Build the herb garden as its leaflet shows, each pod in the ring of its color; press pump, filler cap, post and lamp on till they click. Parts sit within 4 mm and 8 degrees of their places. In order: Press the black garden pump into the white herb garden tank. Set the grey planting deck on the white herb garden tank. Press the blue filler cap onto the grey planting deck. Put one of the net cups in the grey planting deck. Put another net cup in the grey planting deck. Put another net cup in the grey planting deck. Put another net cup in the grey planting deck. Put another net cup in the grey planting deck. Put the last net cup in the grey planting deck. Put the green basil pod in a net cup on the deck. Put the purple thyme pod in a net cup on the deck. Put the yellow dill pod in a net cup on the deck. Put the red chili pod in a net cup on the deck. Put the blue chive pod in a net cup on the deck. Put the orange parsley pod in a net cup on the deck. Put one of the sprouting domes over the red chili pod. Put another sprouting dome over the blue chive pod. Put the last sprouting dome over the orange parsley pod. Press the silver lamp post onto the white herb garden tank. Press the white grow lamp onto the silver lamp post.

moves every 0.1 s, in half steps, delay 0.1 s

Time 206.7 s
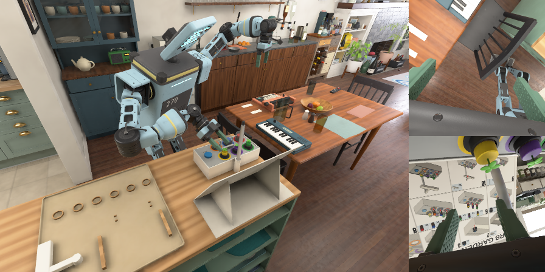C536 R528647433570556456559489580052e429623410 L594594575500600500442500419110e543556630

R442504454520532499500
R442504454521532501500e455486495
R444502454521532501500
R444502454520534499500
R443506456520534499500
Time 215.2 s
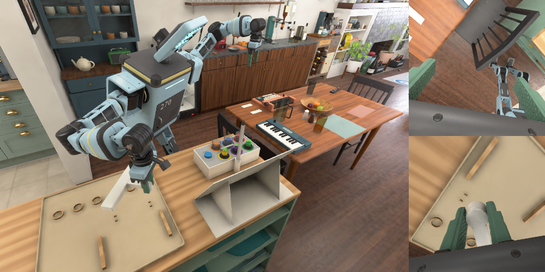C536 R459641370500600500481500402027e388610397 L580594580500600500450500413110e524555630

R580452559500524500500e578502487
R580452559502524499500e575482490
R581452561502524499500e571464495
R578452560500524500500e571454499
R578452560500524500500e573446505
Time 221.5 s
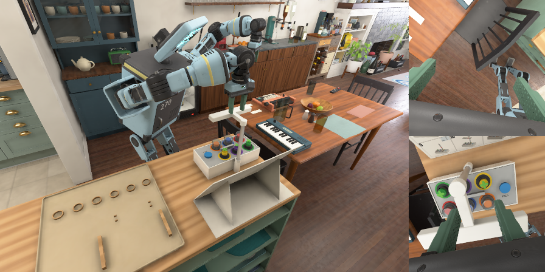C536 R536602439500600500413500450048e465571426 L580594580500600500450500413110e524556630

R395498517e417490442
R390498520e414498446
R391498519e418500455
R399500516
R411500514
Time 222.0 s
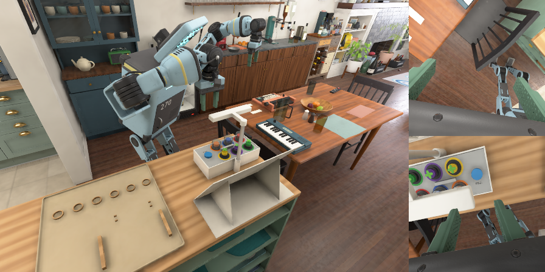C536 R507602443500600499413500450048e443569410 L580594580500600500450500413110e524556630

R443500510
R476500505
hold
hold
hold
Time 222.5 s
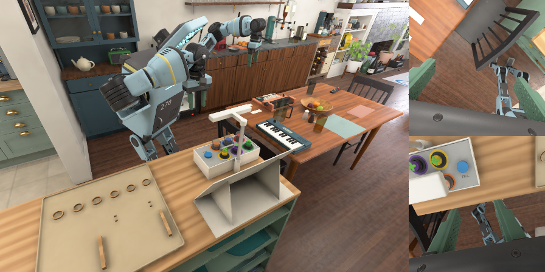C536 R497601445500600500413500450048e434570406 L580594580500600500450500413110e524556630

hold
hold
hold
hold
hold
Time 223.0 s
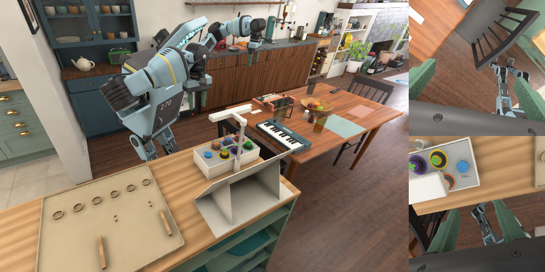C536 R497602445499600500413500450048e434570406 L580594580500600500450500413110e524556630

hold
hold
hold
hold
hold
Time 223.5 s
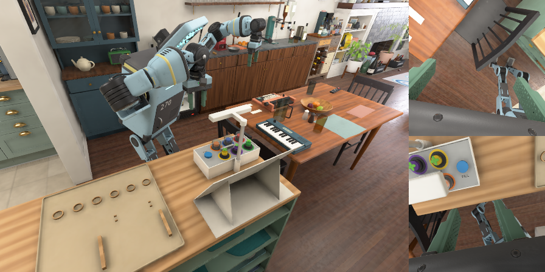C536 R497602445499600500413500450048e434570406 L580594580500600500450500413110e524556630

done
